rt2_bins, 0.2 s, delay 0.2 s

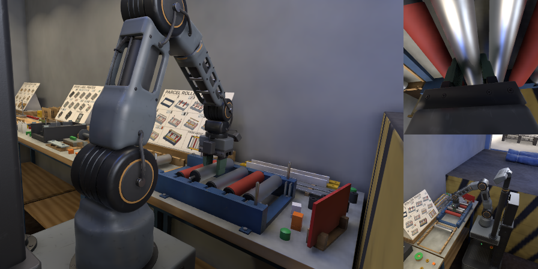R 428 16 70, 0 0 -100, -3 -100 0, 37. Base. Camera -189 -356 299, 81 56 -17, 58 -81 6

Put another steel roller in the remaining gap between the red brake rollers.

0 128 128 124 128 128 128 255 128 128 128
